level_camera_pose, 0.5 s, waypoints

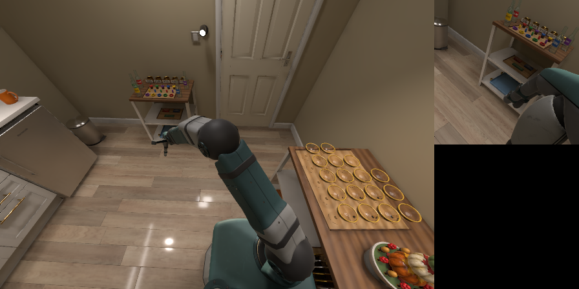R -303 658 528, -36 93 -10, -26 0 97, 91, tips 15 -7 124, 21 96 127, 4 101 125. Base. Camera 858, 0 77 64, 100 0 0
R424664382464593490474500597091t500500500i500500500m500500500 B500500500

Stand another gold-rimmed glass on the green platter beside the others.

R424665382464593490474500597091t501500500i500504499 B486500487
